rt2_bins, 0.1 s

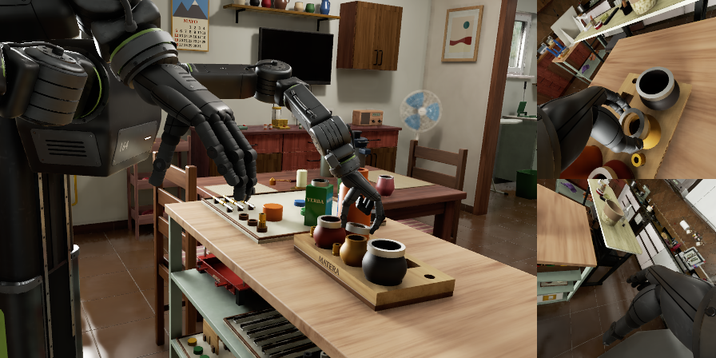R 361 -421 319, 0 0 -100, 98 -18 0, 81, tips 13 -10 103, 18 89 104, 3 90 105, -11 90 102, -24 88 86. L 571 101 121, -13 -10 -99, -99 -4 13, 44, tips 12 -8 104, 20 -65 105, 5 -65 105, -9 -36 47, -18 -35 42. Base. Camera 479 -873 426, -11 97 -21, 99 12 4

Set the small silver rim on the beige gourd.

0 128 128 128 128 128 128 0 128 128 128 128 128 128 128 128 128 128 128 128 128 128 128 128 128 126 128 128 128 162 128 128 128 128 128 128 128 128 128 128 128 128 128 128 128 128 128 128
